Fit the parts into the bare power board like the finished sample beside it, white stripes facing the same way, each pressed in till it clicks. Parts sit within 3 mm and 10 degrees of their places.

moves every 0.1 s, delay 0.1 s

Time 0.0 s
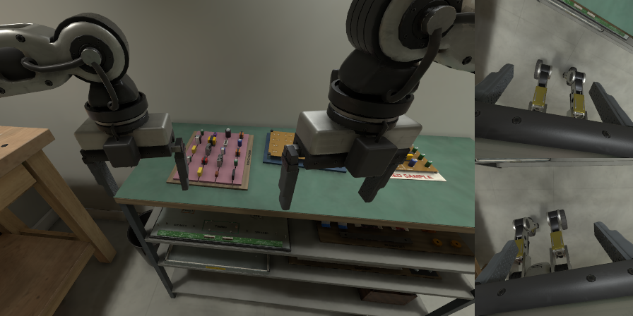C539 R532559299500600500599500512110e603516293 L463568312500600500599500513110e398518280 E494539

hold
B502500504
B507500514
B515500528
B522501541
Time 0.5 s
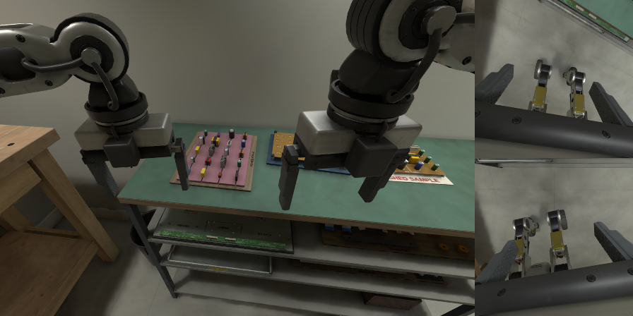C539 R532559299500600500599500512110e604516292 L463567312500600500599500513110e399518281 E494539

L499501501 B528502553
R499500501 B532502562
L498500500 B535502568
R499500500 L499500500 B537502572
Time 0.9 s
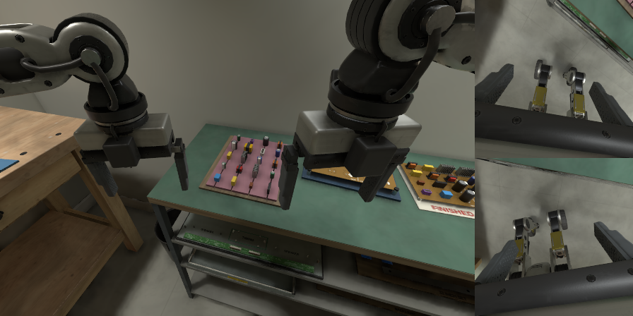C539 R532559299500600500599500512110e605516289 L463568312500600500599500513110e400518281 E494539

R499500500 B538502573
B537502571
B535503567
B531502560
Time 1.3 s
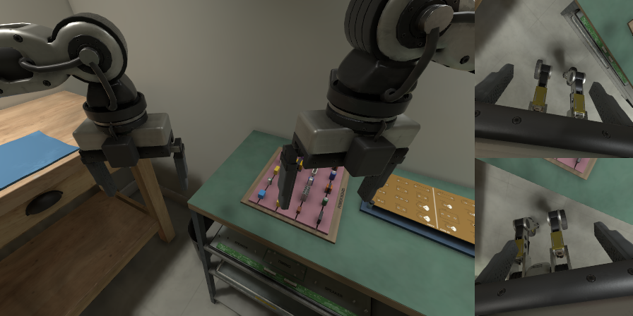C539 R532559299500600500599500512110e605516289 L463568312500600500599500513110e400518280 E494539

B526501550
R501500499 B520501538
B513501525
L501500500 B505500512
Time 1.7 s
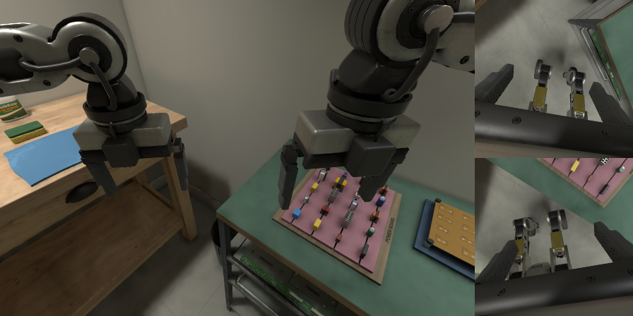C539 R532559299500600500599500512110e604516292 L463568312500600500599500512110e399518280 E494539

hold
hold
R501500500
R500500500
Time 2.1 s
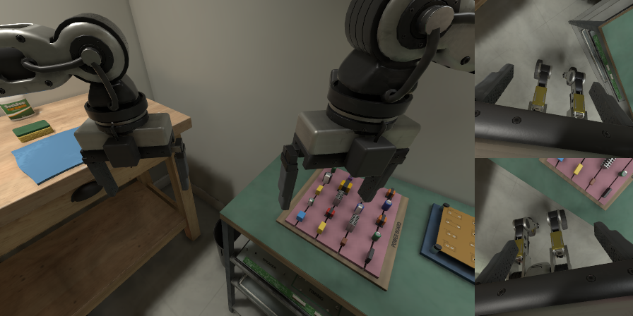C539 R532559299500600500599500512110e603516294 L463568312500600500599500513110e398518280 E494539

hold
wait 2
E495500
E474501
E443501
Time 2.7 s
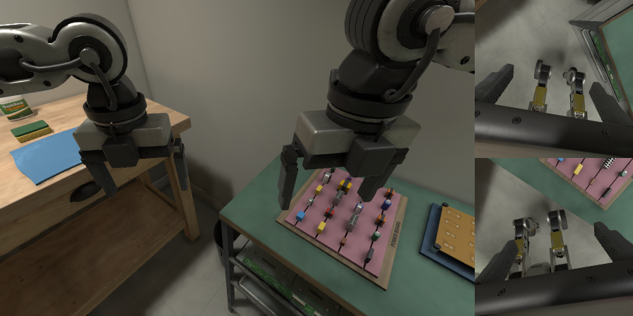C539 R531559300500600500599500513110e602516295 L462568312500600500599500514110e398518279 E493539

E410502
E386503
E378503
E388503
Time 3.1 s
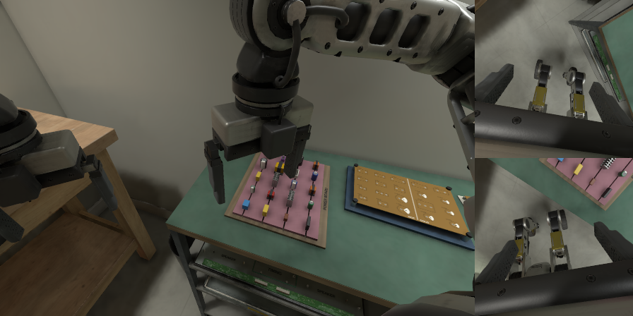C539 R503559306500600500587500550110e570516328 L434567291500600500587500550110e387517236 E471539

E415502
hold
hold
hold
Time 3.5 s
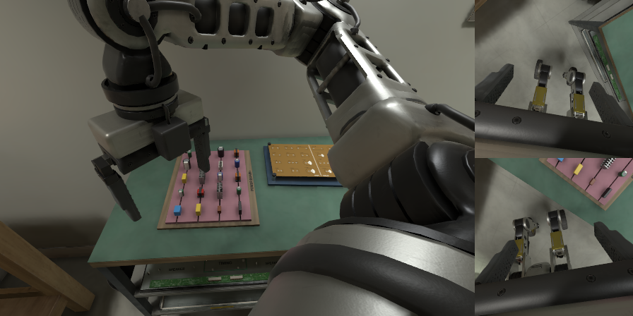C540 R476559302500600500564500577110e532515346 L417567264500600500564500577110e391517196 E451540

hold
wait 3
R500500501
R496501506499503501500
R488504518497509502500
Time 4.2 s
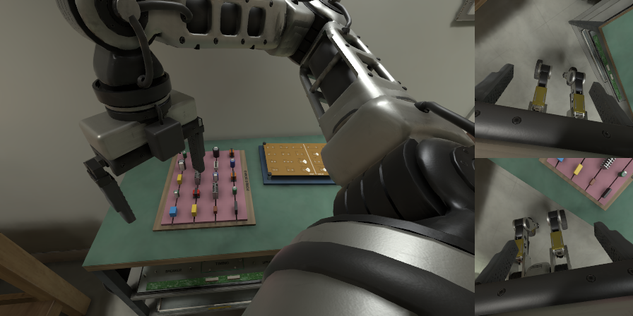C540 R475559302500600500564500577110e531515346 L416567263500600500563500578110e392517195 E450540

R482509536496517503500e512518504
R481517554496524504500e517524504
R487525570497528503500e522526503
R500533581499531500500e524525501
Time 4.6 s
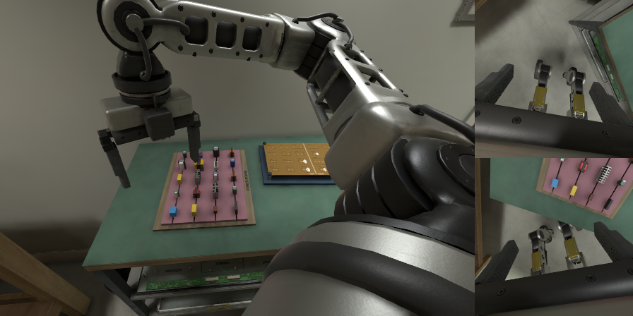C540 R468564320494600495583508555110e536522347 L416567263500600500563500578110e392517195 E450540

R514539584501531497500e526525500
R526538576503527496500e525519497
R530532559504521495500e521512498
R523521537503514496500e513508497
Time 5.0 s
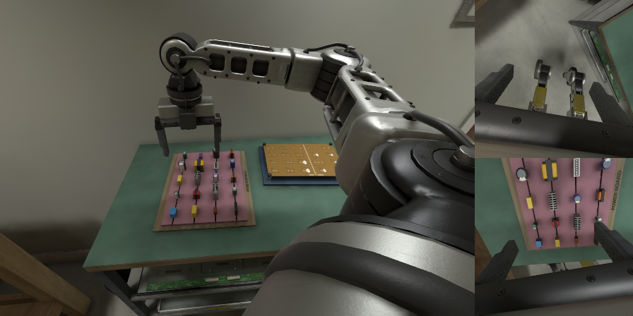C540 R475580354497600498599503516110e546532347 L416568263500600500563500578110e392517195 E450540

R511509517e507504498
hold
hold
R500500500
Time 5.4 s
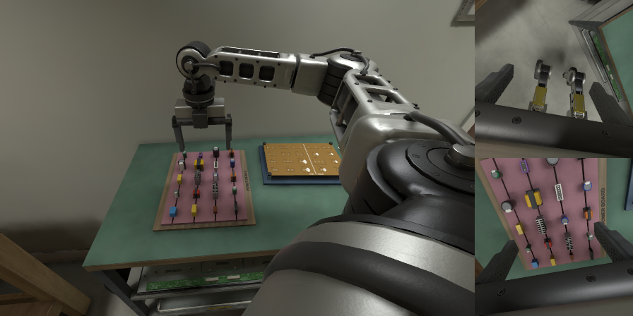C540 R479584361500600500600500508110e550535347 L416567263500600500563500578110e392517195 E450540

R500501500500501500460
R503510506500501500460
R506523515500500500460
R508532521500499500460
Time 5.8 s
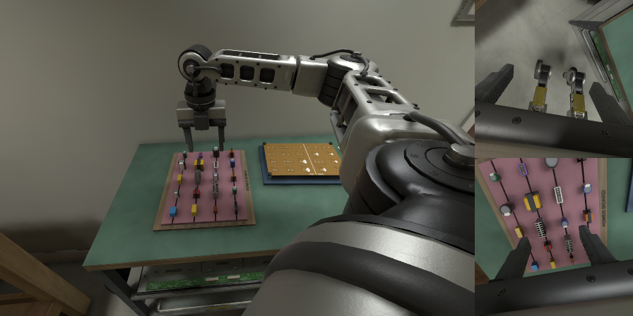C540 R480587363500600500600500507055e550535347 L416567263500600500563500578110e392517195 E450540

R508533521500499500477
R507527517
R505519513
R503510507
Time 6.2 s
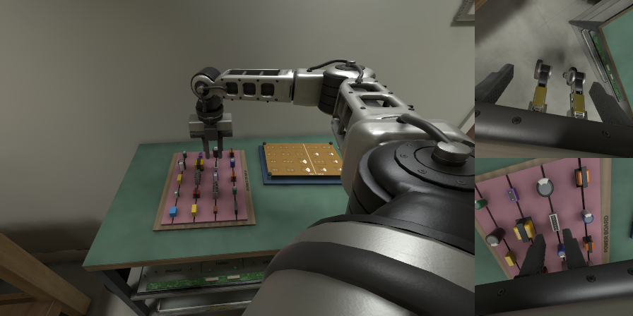C540 R483600371500600499600500508026e551539346 L416567263500600500563500578110e392517195 E450540

R501504502
hold
hold
R499511500
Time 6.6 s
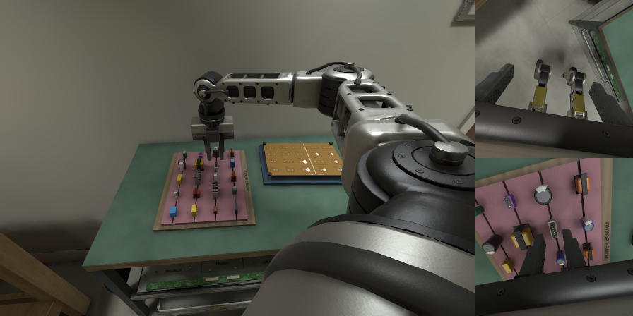C540 R483602372500600500600500508026e551539346 L416567263500600500563500578110e392517195 E450540

R499522500
R500521500
R500512500
R500505500
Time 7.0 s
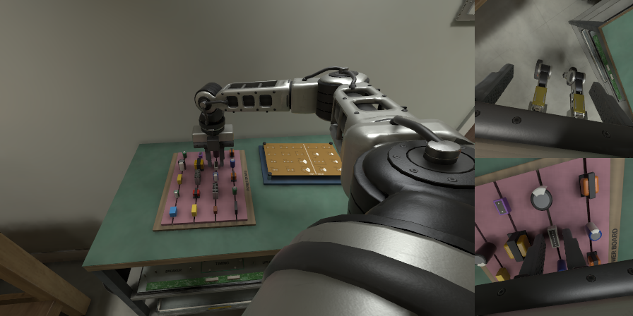C540 R483609372500600500600500508026e550542346 L416567263500600500563500578110e392517195 E450540

hold
hold
R500500500500500500474
hold
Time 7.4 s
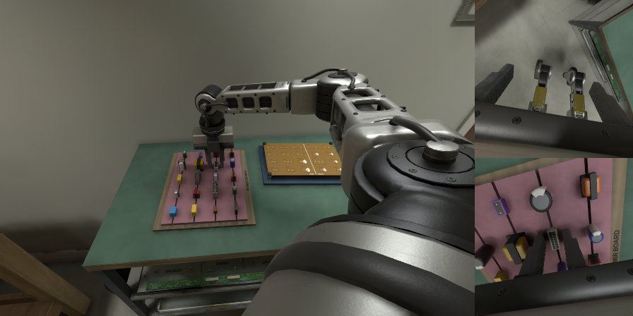C540 R483610372500600500600500508026e550542346 L416567263500600500563500578110e392517195 E450540

hold
hold
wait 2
R500489500
R501477500500501500500
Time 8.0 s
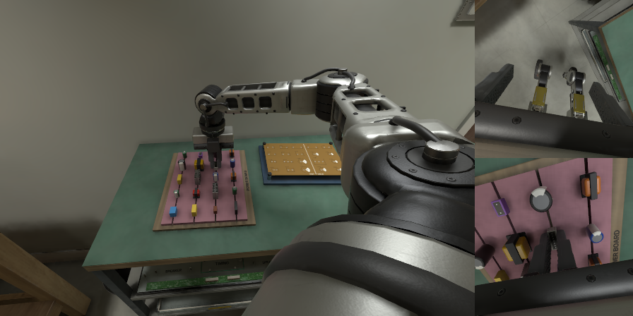C540 R483609372500600500600500508011e550542346 L416567263500600500563500578110e392517195 E450540

R507473502500504500500
R516475504500508500500
R529478507500516500500
R541480510500523500500
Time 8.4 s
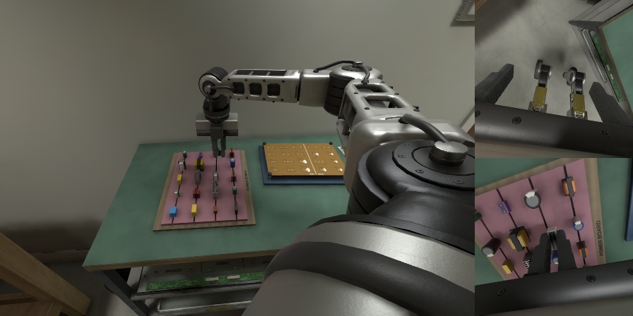C540 R488598373500600500600500499011e554539346 L416567263500600500563500578110e392517195 E450540

R551488512500527500500
R557497513500528499500
R559500514500528499500
R559500514500527500500
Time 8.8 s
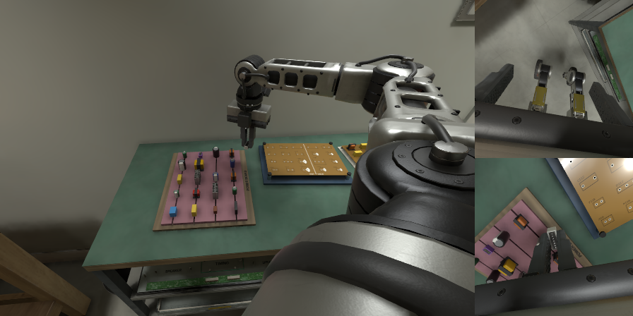C540 R511594379500600500591500459011e569536340 L416567263500600500563500578110e392517195 E450540

R559500514500527500500
R559501514500528500500
R558500514500528500500
R559500514500528499500e518498484
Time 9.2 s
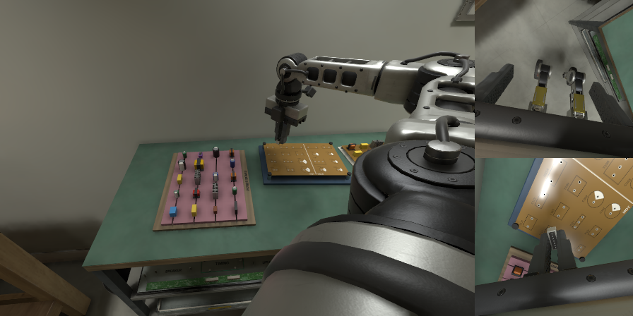C540 R537594385500600500566500425011e582533331 L416567263500600500563500578110e392517195 E450540

R559500513500528499500e515500487
R558500513500528500500
R553500513500527500500
R546501511500525500500
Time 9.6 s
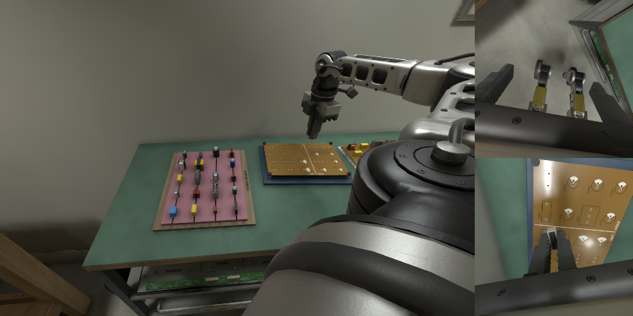C540 R563594391500600500529500404011e589531325 L416567263500600500563500578110e392517195 E450540

R534504508500520499500
R524508505500514499500
R513509504501507500500
R505508502
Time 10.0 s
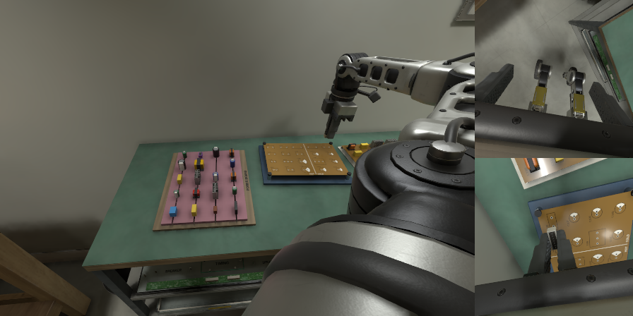C540 R576596395500600500502500400011e589531324 L416567263500600500563500578110e392517195 E450540

R501505500
hold
R500500500
hold
R500501500
R500507499
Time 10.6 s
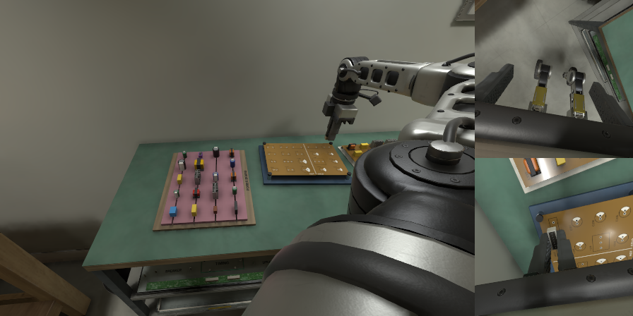C540 R577598395500600500502500400011e589531324 L416567263500600500563500578110e392517195 E450540

R500513499
R500514499
R499511500
R499506500
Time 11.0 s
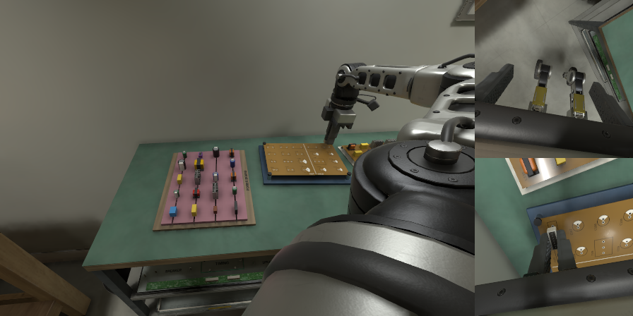C540 R577603394500600500502500400011e589531325 L416567263500600500563500578110e392517195 E450540

R500502500
hold
hold
R500501500
R500503500
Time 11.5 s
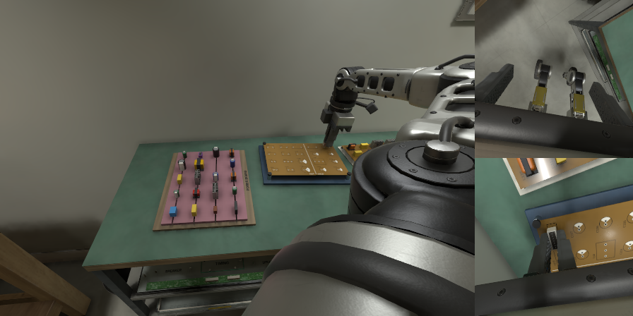C540 R577604394500600500502500400011e589531325 L416567263500600500563500578110e392517195 E450540

R500504500
R500504500
hold
R500501500
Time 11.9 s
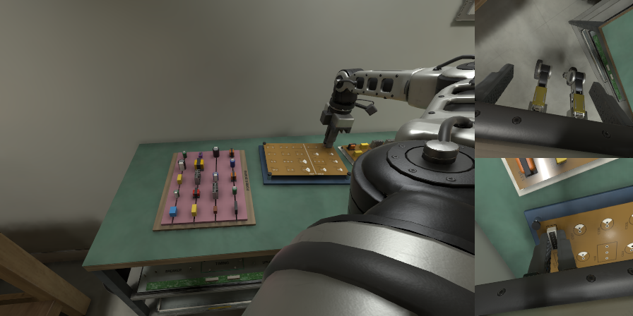C540 R577606394500600500502500400011e588532326 L416567263500600500563500578110e392517195 E450540

hold
hold
R500509500
R500517500
R500518500499500499500
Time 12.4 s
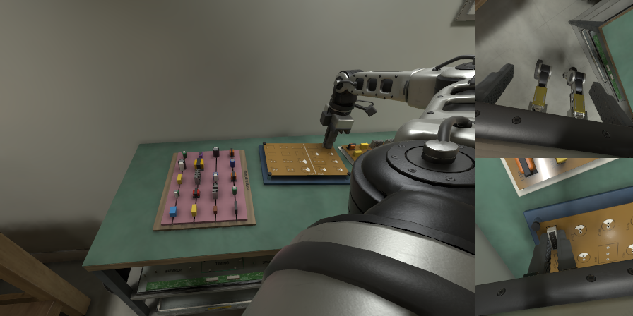C540 R577606395499600501501501400011e588532326 L416567263500600500563500578110e392517195 E450540

hold
R500508500
R500499500
R500497500
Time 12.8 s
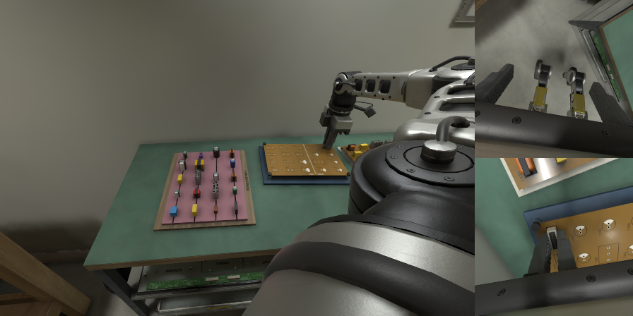C540 R577607395500600501501501400011e588532327 L416568263500600500563500578110e392517196 E450540

hold
hold
hold
R500497500500500500510
R500497500500500500506
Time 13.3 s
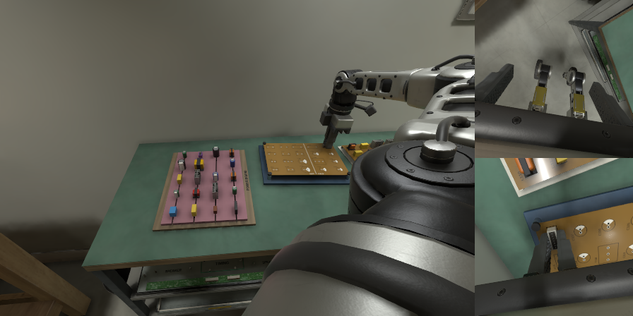C540 R577606394500600500501500400011e588532326 L416567263500600500563500578110e392517195 E450540

hold
hold
hold
hold
R500498499
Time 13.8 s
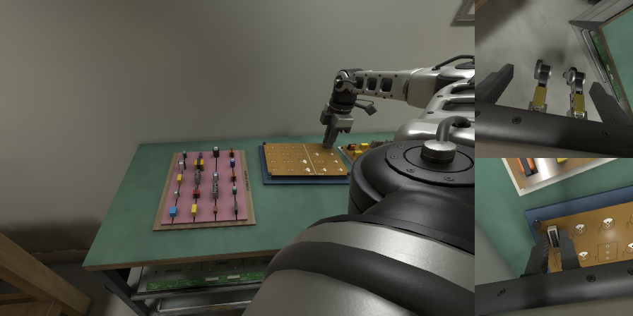C540 R577605395500600500501500400017e588531326 L416567263500600500563500578110e392517195 E450540

R500490500
R499480499500500500510
R494480496500496500500
R487487492500492500500e507502493
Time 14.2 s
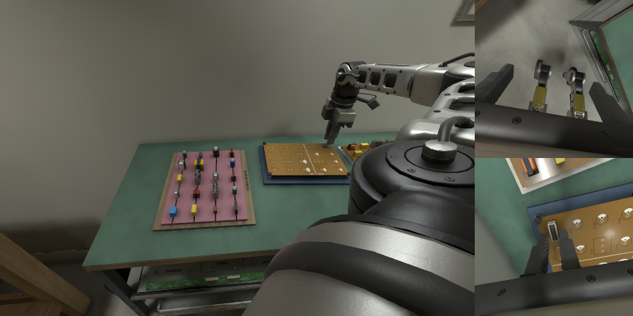C540 R576600394500600500502500400017e589531325 L416567263500600500563500578110e392517195 E450540

R475494485500484500500
R464498478500476500500
R456500472500472500500
R451501470499471500500
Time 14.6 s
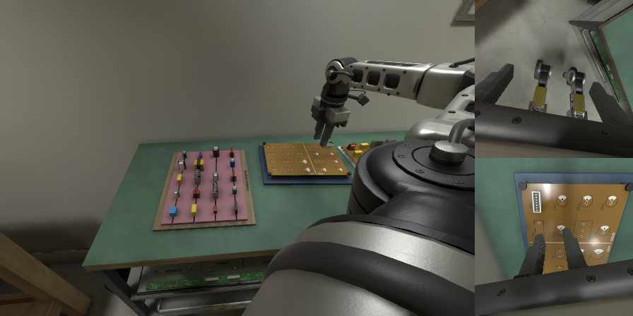C540 R564597386500600501530500405027e592531321 L416567263500600500563500578110e392517195 E450540

R449502469499471500500
R449503468500471500500
R449503468500471501500
R449503469499471501500
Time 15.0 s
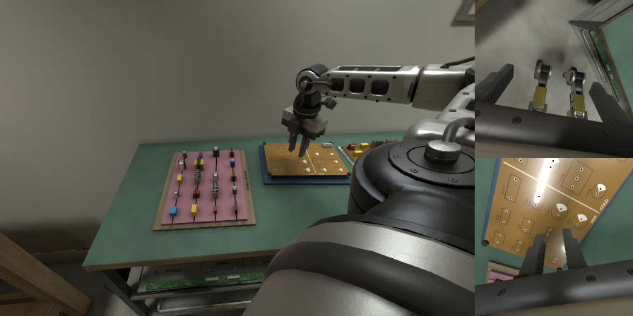C540 R542598372500600501568500427027e592530321 L416567263500600500563500578110e392517195 E450540

R449504469499471500500
R449503469500472500500
R449503468500472500500
R450503469499472500500
